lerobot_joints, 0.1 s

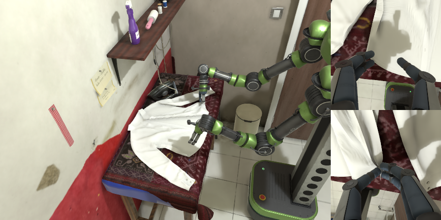R joints -1 41 66 41 -112 83, 691 -145 56, 8 0 -100, 34 -94 3, 0, tips 0 -19 143, 12 -4 144, -12 -4 144. L joints 9 25 97 39 -102 87, 669 248 89, 40 8 -91, 1 -100 -8, 50, tips 0 34 146, 12 -33 146, -12 -33 147. Torso joints 610. Camera 436 1184 1233, 28 -68 -68, -95 -30 -9
{"right_j1.pos": -0.8, "right_j2.pos": 41.2, "right_j3.pos": 65.7, "right_j4.pos": 40.6, "right_j5.pos": -111.7, "right_j6.pos": 83.0, "right_grip.pos": 0, "right_thumb_x.pos": 0.0, "right_thumb_y.pos": -18.7, "right_thumb_z.pos": 143.5, "right_index_x.pos": 11.5, "right_index_y.pos": -4.2, "right_index_z.pos": 144.1, "right_middle_x.pos": -11.5, "right_middle_y.pos": -4.0, "right_middle_z.pos": 144.0, "left_j1.pos": 9.1, "left_j2.pos": 24.6, "left_j3.pos": 97.3, "left_j4.pos": 39.5, "left_j5.pos": -102.3, "left_j6.pos": 87.3, "left_grip.pos": 40, "left_thumb_x.pos": 0.0, "left_thumb_y.pos": 34.2, "left_thumb_z.pos": 145.6, "left_index_x.pos": 11.5, "left_index_y.pos": -33.2, "left_index_z.pos": 146.4, "left_middle_x.pos": -11.5, "left_middle_y.pos": -33.2, "left_middle_z.pos": 146.6, "t1.pos": 610.4}

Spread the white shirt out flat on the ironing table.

{"right_j1.pos": -2.7, "right_j2.pos": 39.4, "right_j3.pos": 72.2, "right_j4.pos": 40.7, "right_j5.pos": -111.6, "right_j6.pos": 88.4, "right_grip.pos": 0, "right_thumb_x.pos": 0.0, "right_thumb_y.pos": -15.8, "right_thumb_z.pos": 142.6, "right_index_x.pos": 11.5, "right_index_y.pos": -6.1, "right_index_z.pos": 143.2, "right_middle_x.pos": -11.5, "right_middle_y.pos": -5.7, "right_middle_z.pos": 143.2, "left_j1.pos": 9.1, "left_j2.pos": 24.6, "left_j3.pos": 97.3, "left_j4.pos": 39.5, "left_j5.pos": -102.3, "left_j6.pos": 87.3, "left_grip.pos": 40, "left_thumb_x.pos": 0.0, "left_thumb_y.pos": 34.1, "left_thumb_z.pos": 145.6, "left_index_x.pos": 11.5, "left_index_y.pos": -33.9, "left_index_z.pos": 146.3, "left_middle_x.pos": -11.5, "left_middle_y.pos": -33.1, "left_middle_z.pos": 146.7, "t1.pos": 610.4}
